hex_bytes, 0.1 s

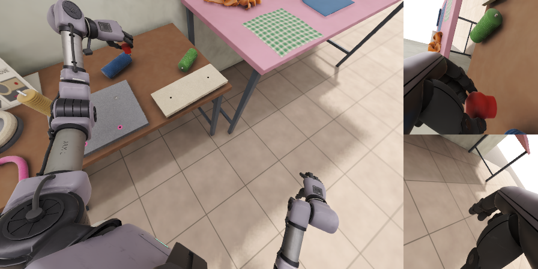R 490 712 31, 24 97 5, 43 -15 89, 96, tips 15 -12 123, 26 105 124, 5 106 125, -16 106 122, -40 102 103. L -370 426 651, -4 83 56, -97 10 -23, 32, tips 15 -22 124, 23 -71 126, 5 -67 124, -12 -43 55, -28 -40 51. Base. Head 28 67. Camera 1229, 0 92 40, 100 0 0

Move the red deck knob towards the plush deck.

80080080080080080000080080080080080080080080080080080080080080080087F6F08088C37FA8E9D31800800800800800800800800800800800800800800800800800800800800
